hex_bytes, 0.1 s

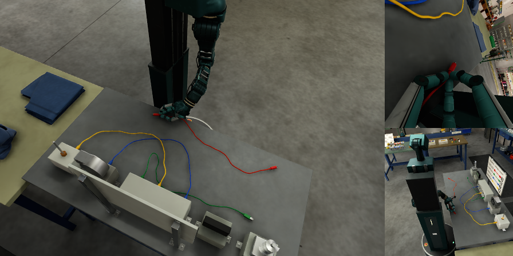R -109 1015 757, -85 52 6, -20 -43 88, 4, tips 0 -10 152, 9 5 152, -9 5 152. Base. Camera 1032, 4 83 55, 100 -5 0

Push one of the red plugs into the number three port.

7F87FB803800800800FFF8008008007F27F8800800800800800800800
